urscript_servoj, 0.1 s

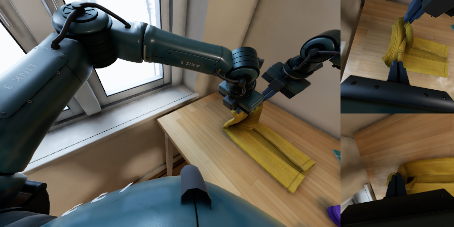R joints 113 55 -113 95 -84 70 88, 540 -292 867, 27 7 -96, -73 -64 -25, 2. L joints 106 -3 -102 87 -95 56 44, 456 -178 869, 34 -37 -87, -78 -63 -4, 4. Torso joints 246. Base. Head 8 46. Camera 109 11 1175, 69 10 -72, 14 -99 0
servoj([1.9690, 0.9513, -1.9728, 1.6534, -1.4688, 1.2220, 1.5365]) # right
rq_move(249) # right
servoj([1.8575, -0.0571, -1.7833, 1.5110, -1.6576, 0.9844, 0.7625]) # left
rq_move(247) # left
set_torso([0.246])
set_base([0.000, 0.000, 0.0000])
set_head([0.1399, 0.8017])

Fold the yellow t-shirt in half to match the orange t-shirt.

servoj([1.9883, 1.0437, -1.9655, 1.7292, -1.4834, 1.2067, 1.5299]) # right
rq_move(243) # right
servoj([1.8809, -0.0998, -1.7769, 1.5190, -1.6701, 1.0058, 0.8138]) # left
rq_move(243) # left
set_base([0.000, 0.000, 0.0001])
set_head([0.1418, 0.8019])
